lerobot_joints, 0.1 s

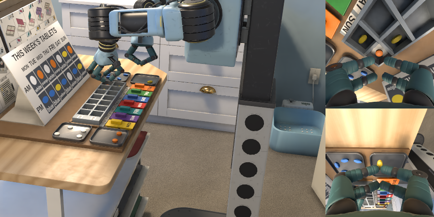R joints 55 83 -78 129 -96 64 42, 337 -248 841, -1 27 -96, -100 -4 0, 1, tips 19 -8 110, 19 9 110, -19 7 109, -19 -8 108. L joints 81 -7 -106 71 -101 65 128, 445 -136 815, 13 -13 -98, 70 72 0, 15, tips 19 15 110, 19 -17 111, -19 -12 108, -19 12 109. Torso joints 682. Base. Camera -84 1421 1492, 17 -88 -43, -98 -21 3
{"right_j1.pos": 54.9, "right_j2.pos": 83.4, "right_j3.pos": -77.9, "right_j4.pos": 129.4, "right_j5.pos": -95.7, "right_j6.pos": 64.1, "right_j7.pos": 41.5, "right_grip.pos": 1, "right_thumb_x.pos": 18.6, "right_thumb_y.pos": -8.2, "right_thumb_z.pos": 109.7, "right_index_x.pos": 18.6, "right_index_y.pos": 8.9, "right_index_z.pos": 109.9, "right_middle_x.pos": -18.6, "right_middle_y.pos": 6.7, "right_middle_z.pos": 108.9, "right_ring_x.pos": -18.6, "right_ring_y.pos": -7.5, "right_ring_z.pos": 108.5, "left_j1.pos": 81.1, "left_j2.pos": -7.1, "left_j3.pos": -105.7, "left_j4.pos": 70.7, "left_j5.pos": -100.5, "left_j6.pos": 64.7, "left_j7.pos": 127.8, "left_grip.pos": 14, "left_thumb_x.pos": 18.6, "left_thumb_y.pos": 14.8, "left_thumb_z.pos": 109.9, "left_index_x.pos": 18.6, "left_index_y.pos": -16.7, "left_index_z.pos": 110.6, "left_middle_x.pos": -18.6, "left_middle_y.pos": -12.2, "left_middle_z.pos": 108.4, "left_ring_x.pos": -18.6, "left_ring_y.pos": 12.3, "left_ring_z.pos": 108.6, "t1.pos": 681.7, "forward.pos": 0.0, "left.pos": 0.0, "turn_left.pos": 0.0}

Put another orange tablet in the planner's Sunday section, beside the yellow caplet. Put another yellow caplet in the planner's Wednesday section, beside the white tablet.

{"right_j1.pos": 54.9, "right_j2.pos": 79.0, "right_j3.pos": -77.9, "right_j4.pos": 130.5, "right_j5.pos": -98.9, "right_j6.pos": 65.4, "right_j7.pos": 47.4, "right_grip.pos": 0, "right_thumb_x.pos": 18.6, "right_thumb_y.pos": -6.2, "right_thumb_z.pos": 108.9, "right_index_x.pos": 18.6, "right_index_y.pos": 5.9, "right_index_z.pos": 106.9, "right_middle_x.pos": -18.6, "right_middle_y.pos": 6.3, "right_middle_z.pos": 108.4, "right_ring_x.pos": -18.6, "right_ring_y.pos": -6.7, "right_ring_z.pos": 108.1, "left_j1.pos": 83.7, "left_j2.pos": -1.1, "left_j3.pos": -105.5, "left_j4.pos": 79.0, "left_j5.pos": -100.9, "left_j6.pos": 64.9, "left_j7.pos": 130.3, "left_grip.pos": 13, "left_thumb_x.pos": 18.6, "left_thumb_y.pos": 14.9, "left_thumb_z.pos": 109.7, "left_index_x.pos": 18.6, "left_index_y.pos": -15.0, "left_index_z.pos": 109.6, "left_middle_x.pos": -18.6, "left_middle_y.pos": -13.5, "left_middle_z.pos": 108.4, "left_ring_x.pos": -18.6, "left_ring_y.pos": 13.7, "left_ring_z.pos": 108.6, "t1.pos": 681.6, "forward.pos": 0.0, "left.pos": 0.1, "turn_left.pos": 0.0}
